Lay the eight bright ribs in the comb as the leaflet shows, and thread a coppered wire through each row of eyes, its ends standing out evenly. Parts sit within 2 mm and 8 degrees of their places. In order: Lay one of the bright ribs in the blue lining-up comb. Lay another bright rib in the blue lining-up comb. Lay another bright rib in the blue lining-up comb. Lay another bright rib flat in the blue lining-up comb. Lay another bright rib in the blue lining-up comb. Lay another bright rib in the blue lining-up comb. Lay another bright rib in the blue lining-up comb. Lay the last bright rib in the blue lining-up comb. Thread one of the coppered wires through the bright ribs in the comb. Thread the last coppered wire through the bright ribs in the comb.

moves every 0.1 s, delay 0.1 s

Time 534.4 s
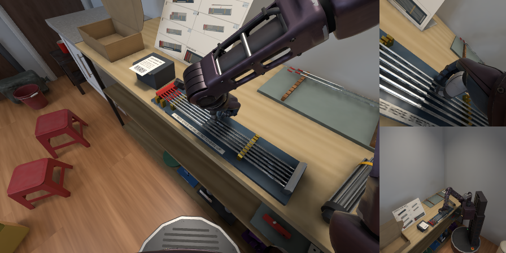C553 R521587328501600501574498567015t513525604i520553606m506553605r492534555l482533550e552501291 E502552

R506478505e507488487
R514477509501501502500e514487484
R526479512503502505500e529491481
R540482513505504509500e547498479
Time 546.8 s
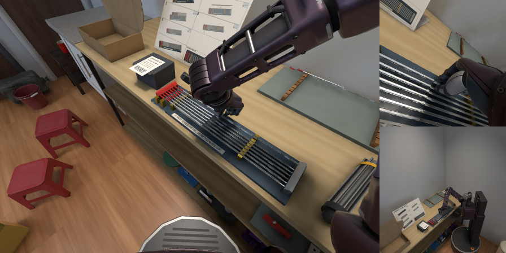C553 R524588330497600504582500558004t513529604i520544606m505549605r492534552l482534547e553501292 E502552

Rt500492500i500510499m500503500l501499502
Rt500493500i500502499r500500502l501499502
Rt500501500i500498500
Rt500504500
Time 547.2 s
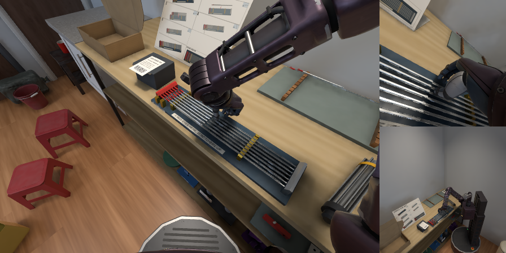C553 R524588330497600504582500558020t513521604i520555605m505553605r492534555l482533549e553501292 E502552

R500496499
R500490499
R501484502
R504480505
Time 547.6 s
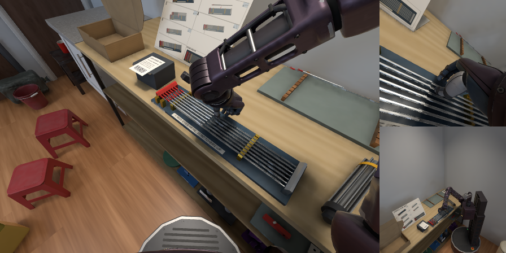C553 R524586330497600505582500558015t513525604i520553605m505553605r492534555l482533550e554500290 E502552

R511478508501500501500
R521477511502501503500e523492484
R534481512504502506500
R546487512506504510500
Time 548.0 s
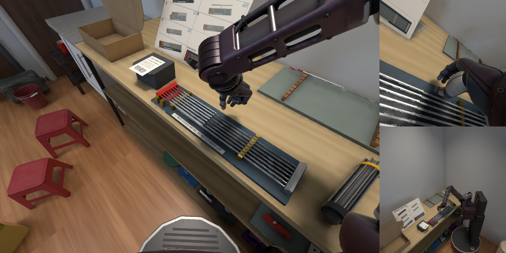C553 R530577334494600506582501557015t513526604i520553605m505553605r492534555l482533550e563497284 E502552

R554492511507505512500e564517476
R556495512508505513500e568528473
R556495512508505513500e567538471
R555495512508505513500e561545469
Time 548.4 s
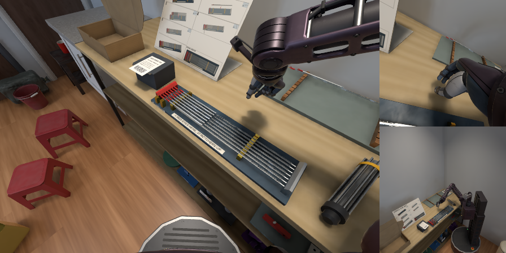C553 R551574339478596517584510553015t513526604i520553605m505553605r492534555l482533550e589507273 E502552

R555494511508505513500e552547468
R555495511508505513500e543548468
R556495512507504511500e533546473
R556497512505502507500e522536479
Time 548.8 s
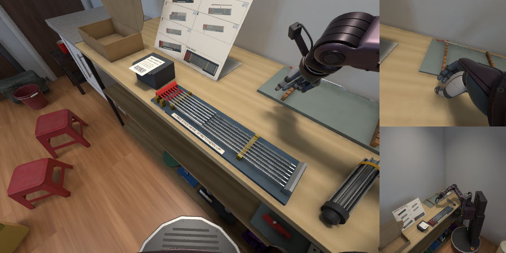C553 R573572344462588528585521549015t513526604i520553605m505553605r492534555l482533550e607526261 E502552

R555499513502500501500e512525489
R554501513499497495500
R553503514495494490500
R551503514494492487500
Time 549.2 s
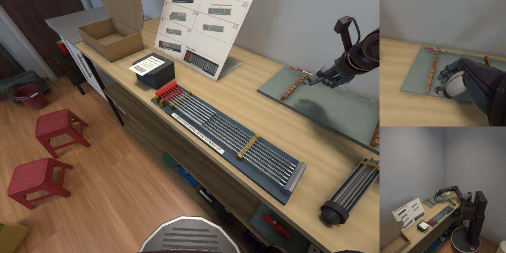C553 R595572349461588528584521550015t513526604i520553605m505553605r492534555l482533550e610533259 E502552

R550504515493492485500
R550504514492492484500
R550504514492491484500
R549504515493491485500
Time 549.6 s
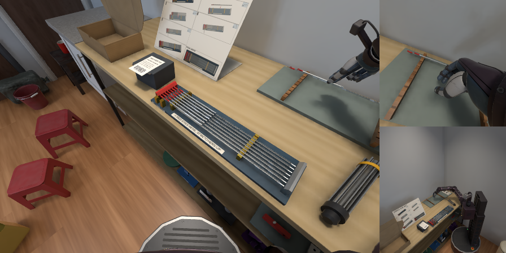C553 R617574354477596515581511558015t513526604i520553605m505553605r492534555l482533550e607533267 E502552

R548505514493491485500
R546506514493492485500
R537509512494493487500
R523514508496496491500
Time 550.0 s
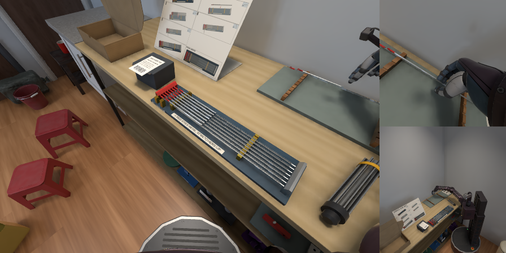C553 R638577359494600503574503567015t513526604i520553605m505553605r492534555l482533550e600536279 E502552

R512516505498498495500
R504514502500499497500
R499509502
R498504500
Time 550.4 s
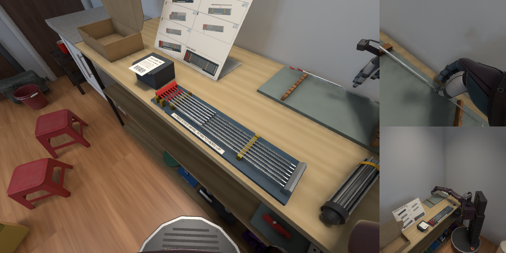C553 R643583360500600500572500569015t513526604i520553605m505553605r492534555l482533550e598540282 E502552

hold
hold
R499499499
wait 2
R499503499
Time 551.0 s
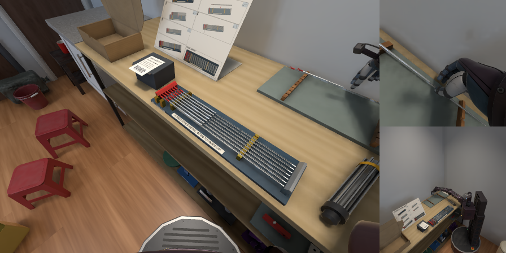C553 R643584361501600500572500569015t513526604i520553605m505553605r492534555l482533550e598540283 E502552

R499508499
R499511499
R499511499
R499510499
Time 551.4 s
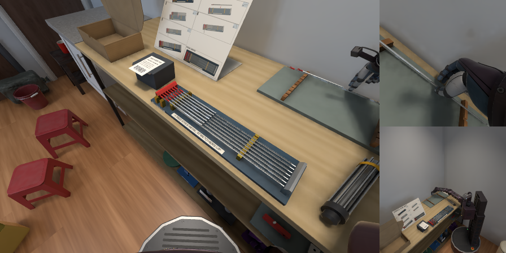C553 R643587361500600500572500569015t513526604i520553605m505553605r492534555l482533550e598542282 E502552

R499508499
R499504499
hold
hold
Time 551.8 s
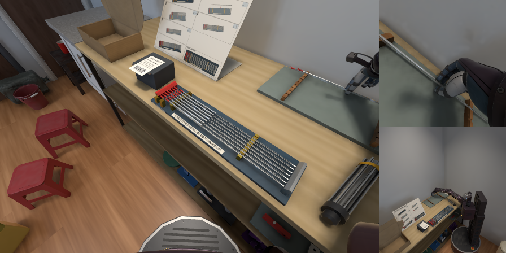C553 R643590361500600500572500569015t513526604i520553605m505553605r492534555l482533550e598543282 E502552

hold
Rt500504500i500495500m500495500
hold
Rt500504500i500494500m500495500
Rt500504500i500494500m500494500
Rt500504500i500494500m500495500
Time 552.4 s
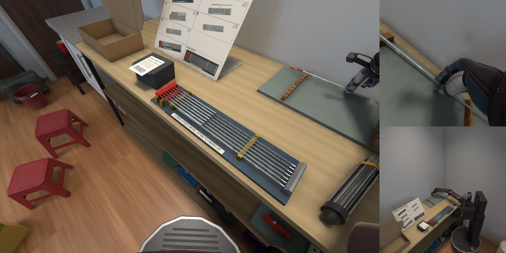C553 R643590361500600500572500569006t513529604i520547606m505548605r492534555l482533550e598543282 E502552

Rt500504500m500494500
Rt500502499i499498499m500499499
R499499499t500503498i499498498m500499498r500500499l500500499
Rr500500498
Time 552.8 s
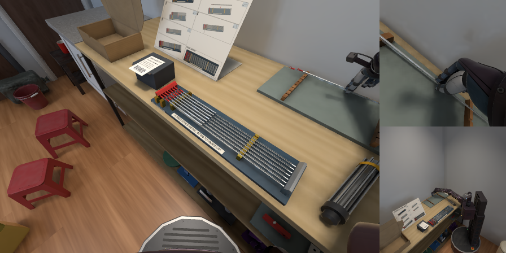C553 R643590361500600500572500569001t513531605i520545606m506545606r492534555l482533550e598543282 E502552

Rt500503499l500500498
Ri500498500r500500498
hold
hold
